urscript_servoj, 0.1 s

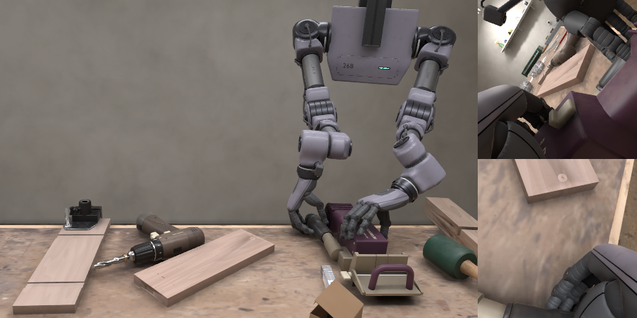R joints 38 -14 52 -12 -89 96, 607 -119 29, 1 59 -81, 7 -81 -58, 29, tips 2 20 123, 22 60 124, 5 68 126, -13 74 122, -34 77 109. L joints 44 -14 44 36 -52 -82, 698 -2 58, 39 -14 -91, -31 91 -27, 74, tips 14 -7 124, 25 -97 125, 5 -95 125, -15 -99 122, -37 -91 108. Torso joints 590. Base. Camera 1658 -129 511, -94 -19 -28, -21 98 6
servoj([0.6655, -0.2471, 0.9112, -0.2177, -1.5466, 1.6730]) # right
rq_move(178) # right
set_thumb([0.002, 0.020, 0.123]) # right
set_index([0.022, 0.060, 0.124]) # right
set_middle([0.005, 0.068, 0.126]) # right
set_ring([-0.013, 0.074, 0.122]) # right
set_little([-0.034, 0.077, 0.109]) # right
servoj([0.7675, -0.2381, 0.7666, 0.6314, -0.9084, -1.4376]) # left
rq_move(57) # left
set_thumb([0.014, -0.007, 0.124]) # left
set_index([0.025, -0.097, 0.125]) # left
set_middle([0.005, -0.095, 0.125]) # left
set_ring([-0.015, -0.099, 0.122]) # left
set_little([-0.037, -0.091, 0.108]) # left
set_torso([0.590])
set_base([0.000, 0.000, 0.0000])

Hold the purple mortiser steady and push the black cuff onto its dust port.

servoj([0.6774, -0.2464, 0.8959, -0.2039, -1.5471, 1.6843]) # right
rq_move(218) # right
set_thumb([0.024, 0.083, 0.087]) # right
set_index([0.019, 0.033, 0.109]) # right
set_middle([0.005, 0.048, 0.117]) # right
set_ring([-0.012, 0.063, 0.120]) # right
set_little([-0.034, 0.072, 0.109]) # right
servoj([0.7663, -0.2314, 0.7665, 0.6528, -0.9101, -1.4573]) # left
rq_move(97) # left
set_thumb([0.022, -0.070, 0.098]) # left
set_index([0.023, -0.066, 0.126]) # left
set_middle([0.005, -0.076, 0.123]) # left
set_ring([-0.015, -0.091, 0.123]) # left
set_little([-0.038, -0.092, 0.109]) # left
set_base([0.000, 0.000, 0.0001])
